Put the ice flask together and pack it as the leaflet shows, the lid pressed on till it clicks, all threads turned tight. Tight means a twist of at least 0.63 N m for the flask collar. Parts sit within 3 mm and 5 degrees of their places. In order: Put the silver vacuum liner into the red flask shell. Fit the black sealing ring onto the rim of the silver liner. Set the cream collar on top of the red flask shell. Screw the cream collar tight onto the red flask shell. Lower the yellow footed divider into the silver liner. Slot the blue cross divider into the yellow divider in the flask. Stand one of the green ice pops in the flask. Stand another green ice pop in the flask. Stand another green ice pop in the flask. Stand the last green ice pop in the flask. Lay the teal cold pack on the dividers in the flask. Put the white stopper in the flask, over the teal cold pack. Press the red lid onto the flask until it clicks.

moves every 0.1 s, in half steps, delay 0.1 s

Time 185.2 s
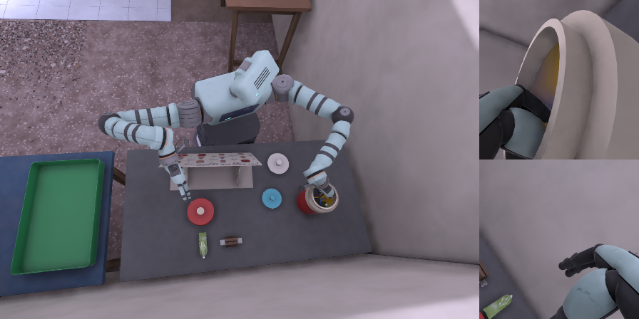C570 R475716297513594468536466413081t513490603i518589604m503590605e400715360 L631762305527594522426505567000t513469604i514453605m505462552e638710378

hold
L502500503t501492498i501508497
Lt500497499i500503499
Lt500501500i500499500
L502500503500500500500t500501500i500499500
Lt500502500i500498500
Lt501502500i500498500
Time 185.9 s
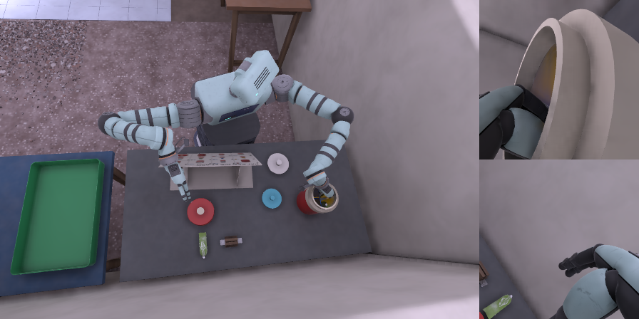C570 R475716297513594468536466413081t513490603i518589604m503590605e400715360 L632762305527594522426506567001t513471605i514451606m505462552e638710378

Lt501503500i500498500
Lt500501500
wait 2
L502494503
L502478503
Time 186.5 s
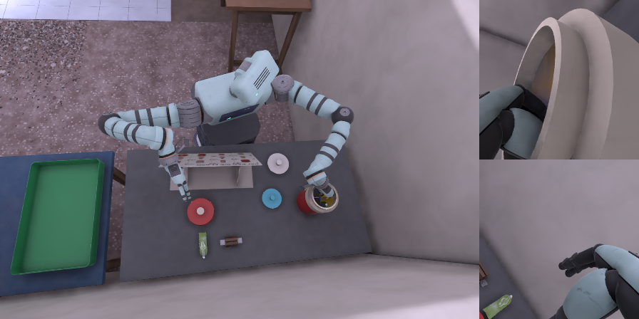C570 R475716297513594468536466413081t513490603i518589604m503590605e400715360 L632762305527594522426506567004t513472605i514449606m505462552e638710378

L502456503
L501436504
L501422504i500499500m500500502
L501416502t500501500
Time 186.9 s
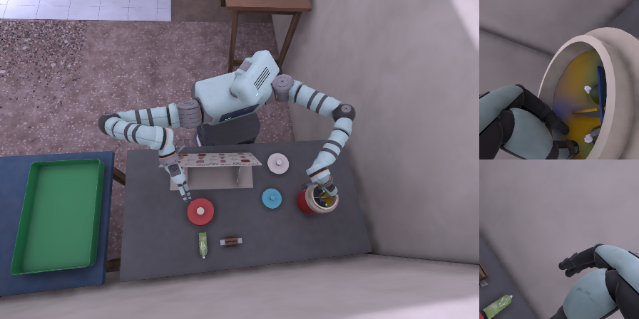C570 R475716297513594468536466413081t513490603i518589604m503590605e400715360 L632749305527594522426505567004t513472605i514449606m505462553e637704379

L501418502m500501506
L499434503m500501503
L499452503i499500500m500501506
L499474503
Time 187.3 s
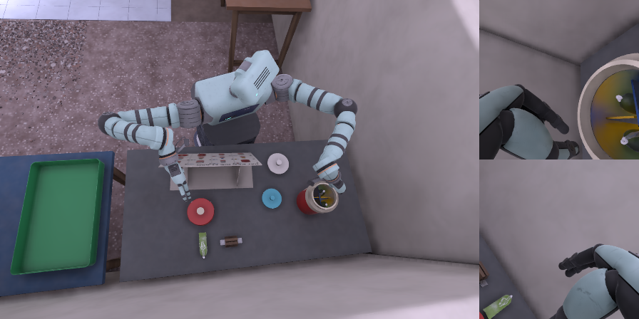C570 R475716297513594468536466413081t513490603i518589604m503590605e400715360 L632735305527594522426505567005t513473605i514448606m505464558e635698380

Lm500500504
hold
Lm500500502
R499494503 L499496503
R499484506e498466518 L501482504e494488499
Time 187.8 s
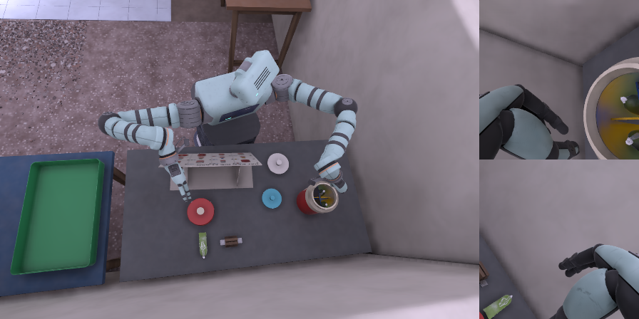C570 R475715297513594468536466413081t513490603i518589604m503590605e400715360 L632734305527594522426505567004t513473605i513448606m505464562e635698380

R498466508e497428538 L500464507497500499500e489466505
R499452510497500499500e498410540 L498448508e486454507
R498446508e501406533 L498444508e482452505
R499446503e503408527 L501448504e481452501
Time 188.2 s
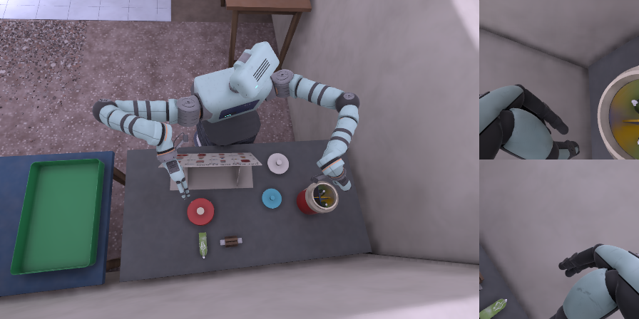C570 R475706299513593467536464414081t513490603i518589604m503590605e399697369 L631724306527594521426507567004t513473605i513448606m505464562e632688382

R502456499e506420516 L502458499e483460499
R503464498e505430511 L502464496e484466498
R502466496e505430511 L502468499500500500500e487468499
R502472499e506428513 L501474502e489472498
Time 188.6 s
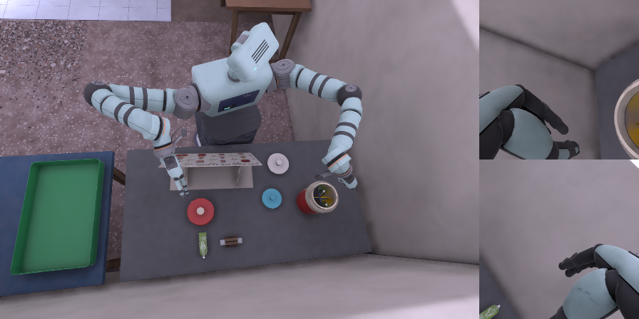C570 R475698298513594467536465414081t513490603i518589604m503590605e400684372 L632716306527594521426506567004t513473605i513448606m505464562e629681383

R501486502503500501500e508442512 L501488502500500500500e492486496
R501498502e508472505 L501500502
hold
hold
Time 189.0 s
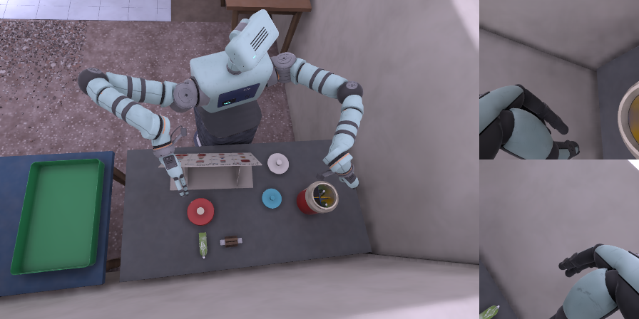C570 R475696298513594469536466413081t513490603i518589604m503590605e401673375 L632715305527594522426506567004t513473605i513448606m505464562e628677383

L501494502500500500500
hold
B500499496
B499496485
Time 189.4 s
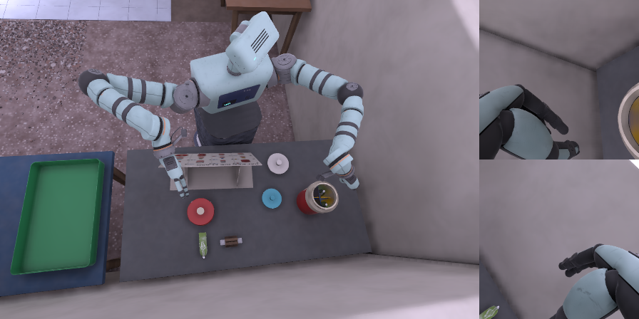C570 R475696298513594469535466413081t513490603i518589604m503590605e401673376 L631715305527594522426506567004t513473605i513448606m505464562e628677382

B497493472
B496490461
B495488450
B494485440
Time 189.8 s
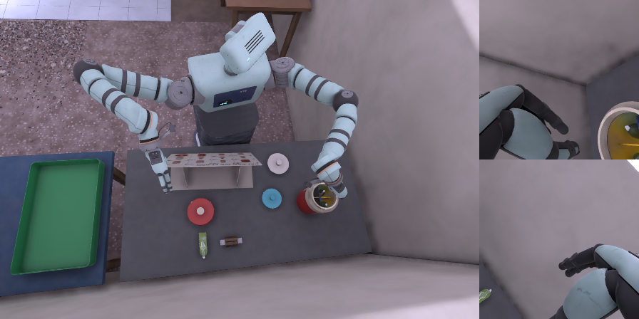C570 R456696303509594467525466409081t513490603i518589604m503590605e391673389 L612715292529594518435506575004t513473605i513448606m505464562e617677370

B493483433
B493482429
B492482427
B492482427
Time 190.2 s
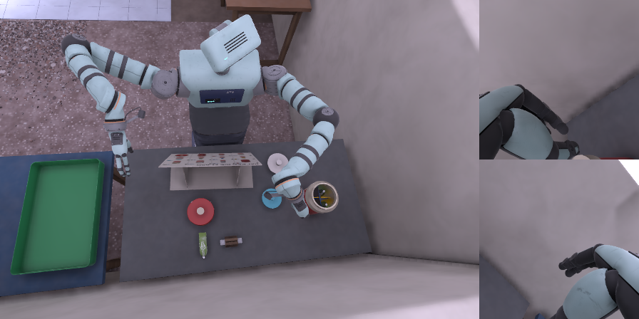C570 R421696319502594466505466406081t513490603i518589604m503590605e378673418 L572715275533594512452506588004t513473605i513448606m505464562e594677349

B493483429
B493484433
B494485441
B495487450
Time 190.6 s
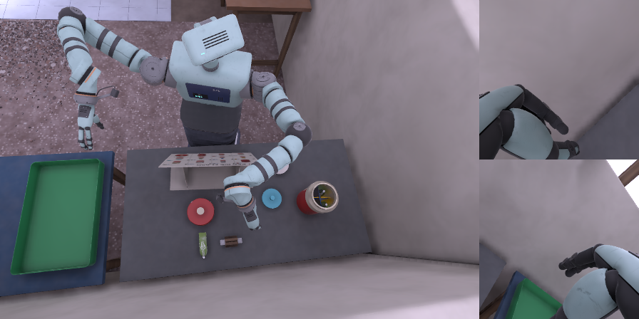C570 R393696341495594466485466407081t513490603i518589604m503590605e371673446 L531714267535594505472506596004t513473605i513448606m505464562e569677335

B496490461
B497493473
B499497486
B501499493
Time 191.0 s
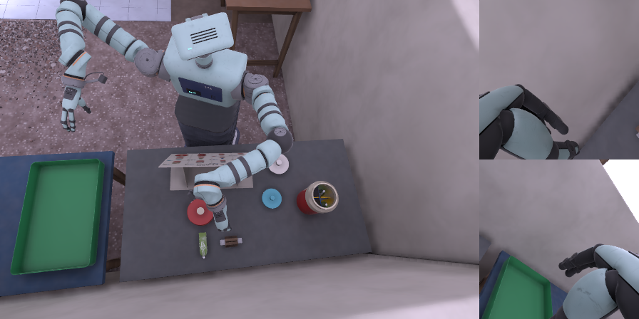C570 R383696353492594467477466409081t513490603i518589604m503590605e370673459 L513714267535594501480506598004t513473605i513448606m505464562e557677331

B502498488
B505496476
B507493463
B509491452
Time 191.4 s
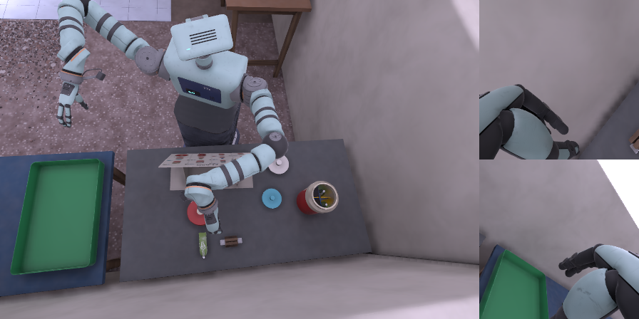C570 R376695359489594468471466411081t513490603i518589604m503590605e370673466 L501715263534594499487506599004t513473605i513448606m505464562e547677325

B511489443
B512488435
B513487430
B513487427
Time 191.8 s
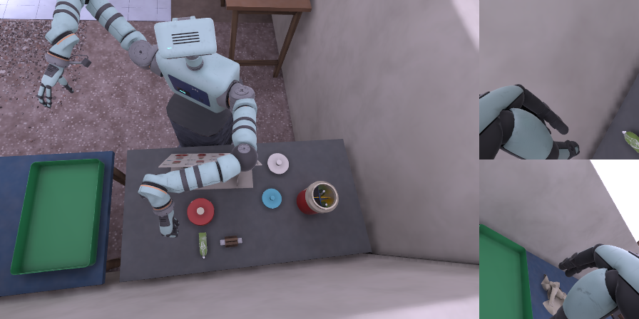C570 R357696380484594470454466418081t513490603i518589604m503590605e372673486 L460715262534594492507506600004t513473605i513448606m505464562e518677313

B513487427
B513487429
B512487433
B511489440
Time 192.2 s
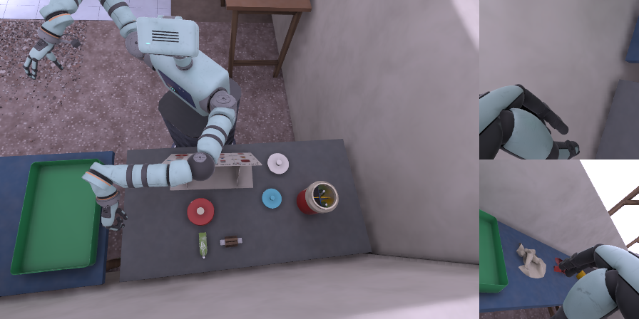C570 R341696407477594475437466430081t513490603i518589604m503590605e380673507 L416715269531594485528506596004t513473605i513448606m505464562e484677306

B510491448
B508492458
B505494470
B503497483
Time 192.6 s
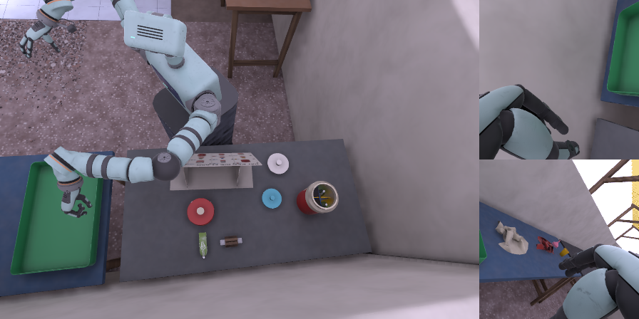C570 R334696425474594478428466439081t513490603i518589604m503590605e386673519 L390715278529594481541506591004t513473605i513448606m505464562e463677306

R506496500
hold
hold
hold
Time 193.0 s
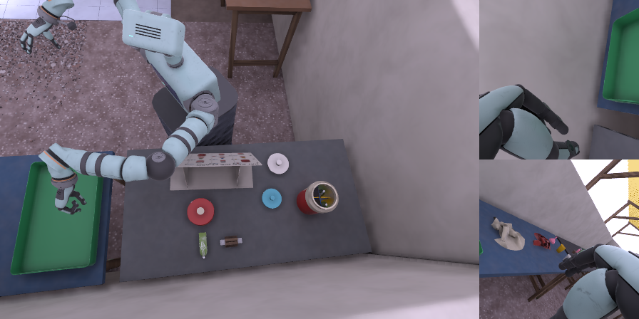C570 R335695426474594478428466440081t513490603i518589604m503590605e387673520 L389714279529594481542506591004t513473605i513448606m505464562e462677306

hold
hold
hold
hold
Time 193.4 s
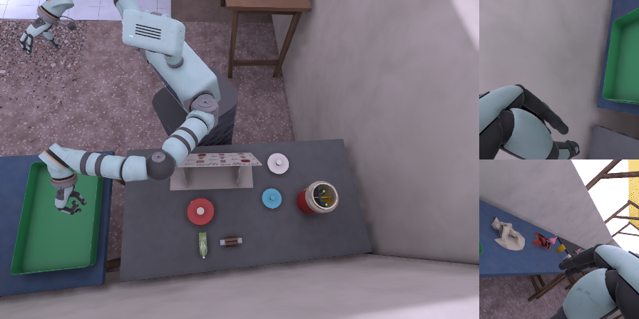C570 R334696426474594478428466440081t513490603i518589604m503590605e387673520 L389715279529594481542506591004t513473605i513448606m505464562e462677306

L523506492502506499500t500501500i500499500
L543518484503510497500t500504500i500496500
L565528473505516496500
L581538465507522494500
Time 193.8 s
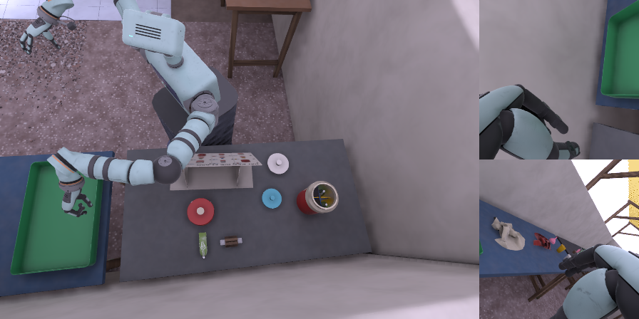C570 R334696426474594478428466440081t513490603i518589604m503590605e387673520 L397719276529594481549503587008t513476605i513446606m505464562e471679301

L594546459507524494500
L602550457508526492500
L606550456508528492500
L606550456508528492500
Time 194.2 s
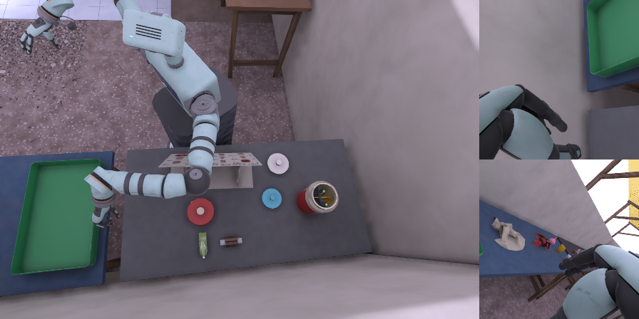C570 R335696426474594478428466440081t513490603i518589604m503590605e387673520 L419730266530593479566496575010t513477604i513444606m505464562e496686296

L604550456507528490500
L604550456506530490500
L604550456506530490500
L605550458505528488500
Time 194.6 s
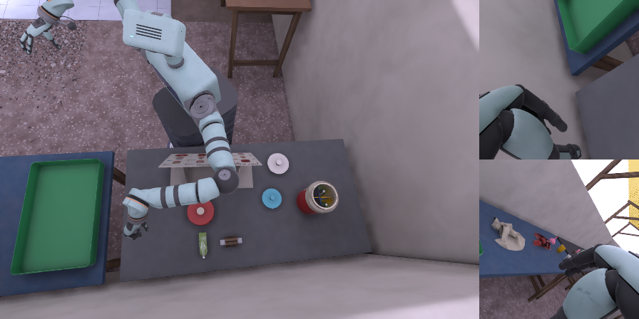C570 R335696426474594478428466440081t513490603i518589604m503590605e386673520 L442742256532592476580487558010t513477604i513444606m505464562e517688300

L605550458503528489500
L604550456503530489500
L602550457503530489500
L603550459503530489500
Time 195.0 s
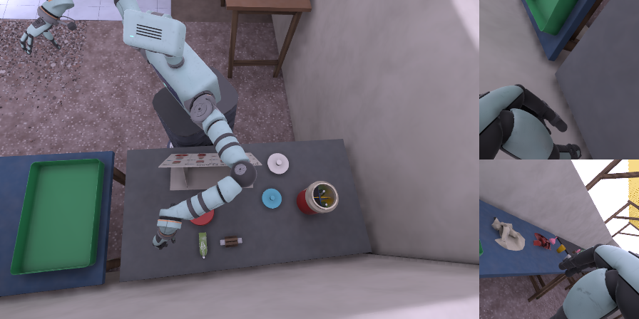C570 R335696426474594478428466440081t513490603i518589604m503590605e386673520 L465754246534590471590478539010t513477604i513444606m505464562e529688306

L605550458501530489500
L601548459499528490500
L590544464499526490500
L577536470499522490500
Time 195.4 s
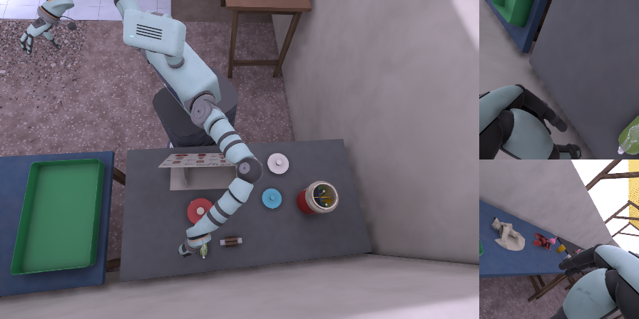C570 R335695426474594478428466440081t513490603i518589604m503590605e386673520 L487765236534587465594471519010t513477604i513444606m505464562e533689307

L556524478498518492500
L537516485498512494500
L519506495499506498500
hold
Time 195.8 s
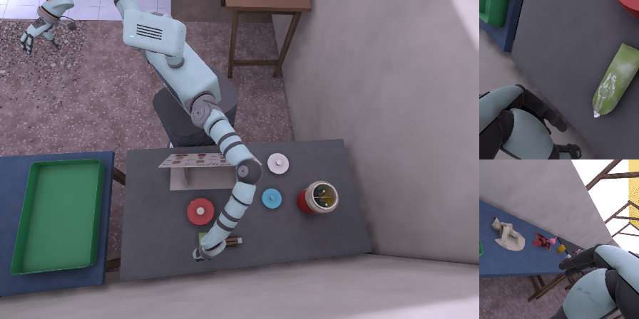C570 R335696426474594478428466440081t513490603i518589604m503590605e386673520 L496770232533586461594468510010t513477604i513444606m505464562e532690307

hold
L501496502
hold
L499500502
L495514504
L490532507499500498500
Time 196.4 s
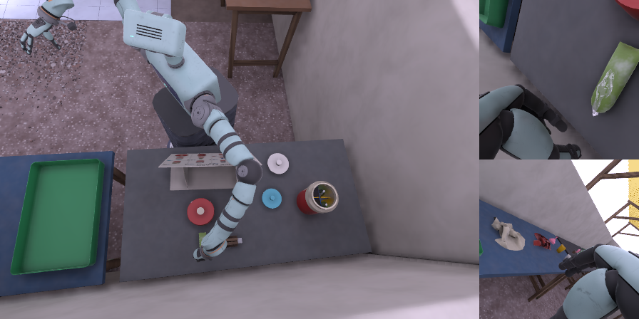C570 R335695426474594478428466440081t513490603i518589604m503590605e386673520 L496771232533586461594468510010t513477604i513444606m505464562e532691306

L485548506
L483554507e476522482
L488550508500502500500
L493540504
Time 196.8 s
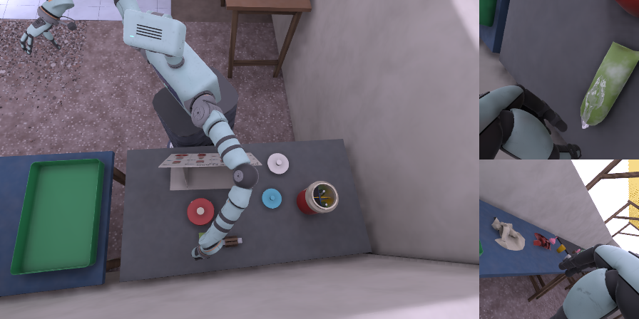C570 R335696426474594478428466440081t513490603i518589604m503590605e386673520 L492782233534586461594467510010t513477604i513444606m505464562e528696303

L499534504
L501526504
L499514502
hold
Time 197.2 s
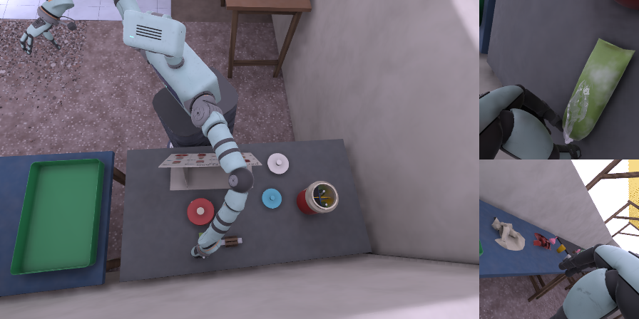C570 R335695426474594478428466440081t513490603i518589604m503590605e386673520 L492790234534586461594467509010t513477604i513445605m505464562e526699301

L501498502
Lt500497500i500502500
Lt500495500i500505500
Lt500495500
Lt500495500i501505500
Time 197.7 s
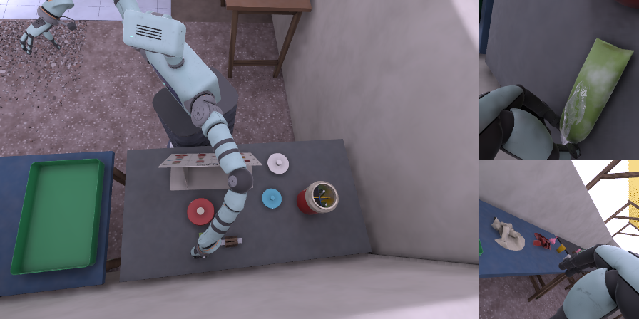C570 R335696426474594478428466440081t513490603i518589604m503590605e386673520 L492790234534586461594467510007t513475605i513447605m505464562e526699301

Lt500495500i501505500
Lt500495500i501505500
Lt500499499i500502499
Lt500495498i500506498m500500499
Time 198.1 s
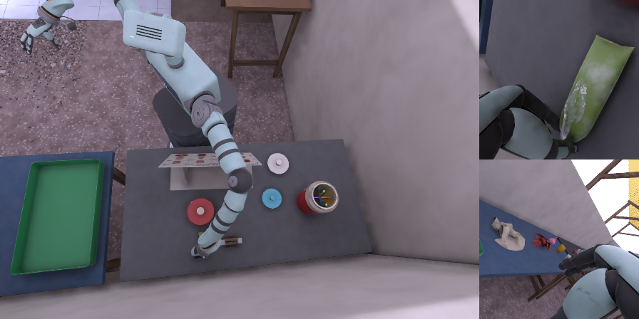C570 R335696426474594478428466440081t513490603i518589604m503590605e386673520 L492790234534586461594467510001t513471605i514451606m505464562e526699301

Lt501491496i501509496m500500497
Lt501490497
Lt501490497i502509497m500500497
Lm500500497
